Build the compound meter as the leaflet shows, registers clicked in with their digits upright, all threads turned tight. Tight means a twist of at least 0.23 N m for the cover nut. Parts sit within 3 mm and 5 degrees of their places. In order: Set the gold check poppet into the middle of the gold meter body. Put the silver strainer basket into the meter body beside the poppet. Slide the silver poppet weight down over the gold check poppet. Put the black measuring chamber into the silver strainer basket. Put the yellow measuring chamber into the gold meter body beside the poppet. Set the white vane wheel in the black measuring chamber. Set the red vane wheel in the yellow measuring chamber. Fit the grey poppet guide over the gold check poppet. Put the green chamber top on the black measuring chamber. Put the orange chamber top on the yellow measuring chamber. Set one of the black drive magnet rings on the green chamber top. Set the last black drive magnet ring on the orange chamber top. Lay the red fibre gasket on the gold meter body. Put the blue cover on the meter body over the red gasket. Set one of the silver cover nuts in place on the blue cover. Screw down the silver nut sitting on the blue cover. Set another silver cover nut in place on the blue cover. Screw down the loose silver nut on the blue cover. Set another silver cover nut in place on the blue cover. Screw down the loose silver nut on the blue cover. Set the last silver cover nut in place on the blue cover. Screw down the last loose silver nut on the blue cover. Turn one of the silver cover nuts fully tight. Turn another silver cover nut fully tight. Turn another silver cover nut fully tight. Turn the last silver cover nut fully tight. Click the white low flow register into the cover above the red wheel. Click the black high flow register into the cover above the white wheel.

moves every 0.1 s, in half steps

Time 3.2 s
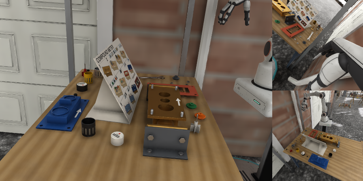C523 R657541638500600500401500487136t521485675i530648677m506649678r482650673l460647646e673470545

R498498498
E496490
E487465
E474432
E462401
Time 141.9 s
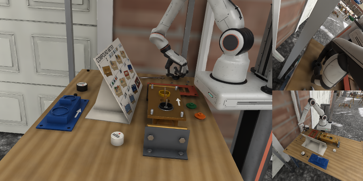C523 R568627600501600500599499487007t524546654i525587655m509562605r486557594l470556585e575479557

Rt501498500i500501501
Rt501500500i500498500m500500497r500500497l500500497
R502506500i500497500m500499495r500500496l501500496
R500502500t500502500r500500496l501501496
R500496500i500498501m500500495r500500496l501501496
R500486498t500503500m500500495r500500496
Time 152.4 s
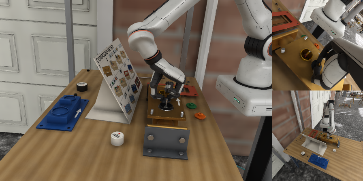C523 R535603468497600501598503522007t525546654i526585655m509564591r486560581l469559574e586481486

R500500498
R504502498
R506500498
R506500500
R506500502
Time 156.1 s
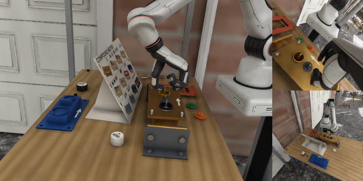C523 R536591464500600500598501522016t524540655i524594657m509562605r486558594l470556585e590478487

hold
hold
R504498506t500499500i500499500
R514488518500496500500t500500499i500498499
R529480534500492500500t501503499i501496499m500500497r500500497l501500497
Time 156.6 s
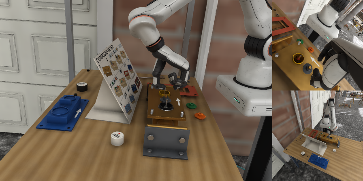C523 R537591465500600500597500523017t524540655i524593657m509562605r486558594l470556585e591477487

R549482553500484500500t500501500i500499500m500501500r500499500l501500500
R563492571500478500500t500502499i500497499m500500499r500500498l500500499
R567500577500474500500t500500501i500501500m500500502r500500502l500500501
R569508579502470498500l500500501
R567516577502466498500t500499501
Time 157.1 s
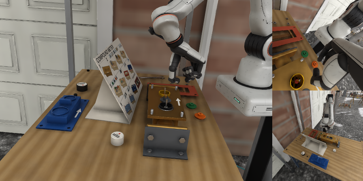C523 R553589483499600499590501543014t524542655i525592656m509561605r486557593l470556584e606467495

R565526575502466498500
R563542571502466498500
R557556563504466498500
R547570553504468498500
R535578539502472500500
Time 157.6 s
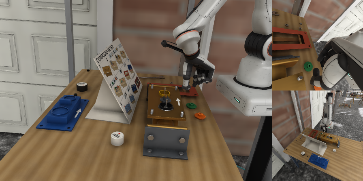C523 R569602501500600499572501569015t524541655i525592656m509562605r486557594l470556585e615463499

R524578526502478500500
R514568514502484500500
R506552508500488500500
R504536504500492500500
R502518502
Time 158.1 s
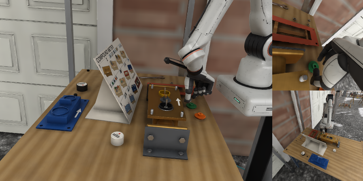C523 R572620505500600500561500579015t524541655i525593656m509562605r486557594l470556585e606467494

hold
hold
hold
R504502502
R508504504
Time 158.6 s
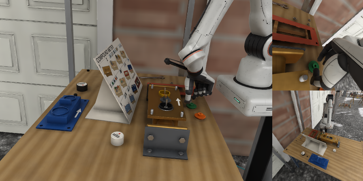C523 R573621505500600500561500579015t524541655i525592656m509562605r486557594l470556585e605467494

R508506506
R504508504
R502510502
R500512500
R500510500
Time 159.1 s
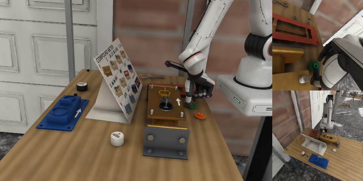C523 R573623505500600500561500579015t524541655i525593656m509562605r486557594l470556585e604468493

R500510502
R502510502
R502510502
R502510500
R500510500
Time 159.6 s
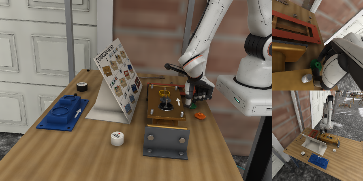C523 R574627505500600500561500579015t524541655i525592656m509562605r486557594l470556585e601470492

R500510500
R500500502
hold
Ri499499501
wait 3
Rt500501500
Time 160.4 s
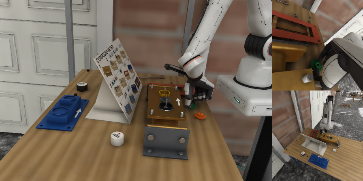C523 R573627505500600500561500579014t524541655i524592656m509562605r486557594l470556585e600470492

R500506500t500505500i500495501
R500510500
R500510500
Rt500502500i500496501
Rt500496500i500501501
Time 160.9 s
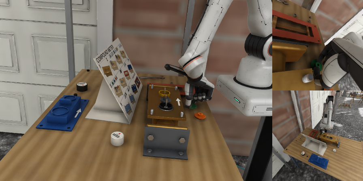C523 R573627505500600500561500579006t524546654i525586655m509561605r486557594l470556585e600470492

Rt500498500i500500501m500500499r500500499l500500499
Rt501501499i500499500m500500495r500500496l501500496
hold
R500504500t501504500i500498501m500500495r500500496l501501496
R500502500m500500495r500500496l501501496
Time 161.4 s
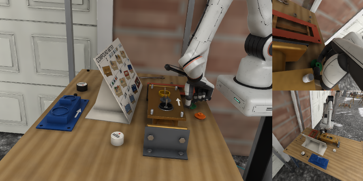C523 R573627505500600500561500579006t525545653i526585654m509562600r486557589l470556580e600470492

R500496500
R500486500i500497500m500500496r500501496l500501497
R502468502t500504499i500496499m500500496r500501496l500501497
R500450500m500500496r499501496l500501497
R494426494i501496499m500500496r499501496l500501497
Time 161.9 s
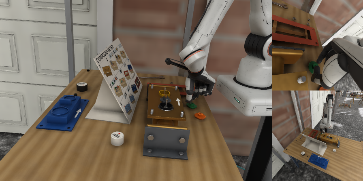C523 R573619505500600500561500579001t525549653i526582655m509562593r486558583l470558575e606467494

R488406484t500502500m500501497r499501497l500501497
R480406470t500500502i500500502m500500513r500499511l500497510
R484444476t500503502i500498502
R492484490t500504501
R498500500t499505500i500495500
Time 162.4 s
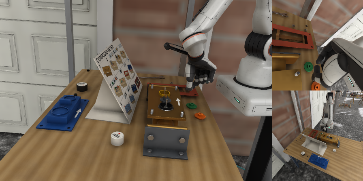C523 R570603500500600500561500579000t525553655i526579657m509561605r486557593l469555585e618463498

Rt499505500i500495500
Rt500499500i500502500
R506494508t500492500i499509500
R512486518500502500500t500486500i498515500
R516510522500506500500i498512500
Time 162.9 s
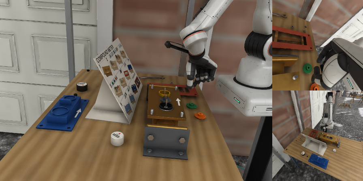C523 R571602503500600500562500579008t524545655i525588657m509562605r486557594l469555585e620462499

R514550520500510500500
R510570514500510500500
R506564508500508500500
R504550504
R502536502500502502500
